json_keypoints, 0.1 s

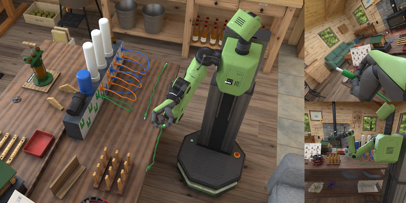R 584 -222 1265, 82 41 -40, 44 -90 -1, 0, tips 18 37 106, 19 54 107, 7 45 63, -10 43 55. Base. Camera 1305 8 2345, -60 -23 -76, -36 93 0
{"arm": {"points": [486.2, -271.2, 1313.1, 580.0, -213.3, 1264.7, 588.9, -231.2, 1264.6], "thumb": [17.7, 37.5, 105.8], "index": [19.0, 53.6, 107.4], "middle": [6.5, 44.9, 62.6], "ring": [-9.9, 43.0, 55.4]}, "base": [0.0, 0.0, 0.000]}

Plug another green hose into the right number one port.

{"arm": {"points": [492.7, -239.4, 1348.5, 584.7, -169.7, 1314.0, 594.9, -186.8, 1312.7], "thumb": [20.1, 52.4, 97.5], "index": [22.1, 39.9, 99.1], "middle": [6.5, 44.9, 62.5], "ring": [-9.9, 42.6, 55.8]}, "base": [-0.1, 0.0, 0.000]}
